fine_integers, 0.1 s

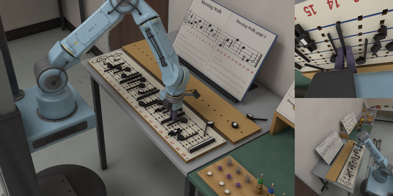R 419 -317 14, 0 0 -100, 0 100 0, 6. Base. Camera -312 -1283 1038, 42 67 -61, 84 -54 -1
41851,-31696,1413,-56,31410,45,589,0,0,0

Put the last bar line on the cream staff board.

41856,-31683,1433,-61,31447,74,343,3,19,0
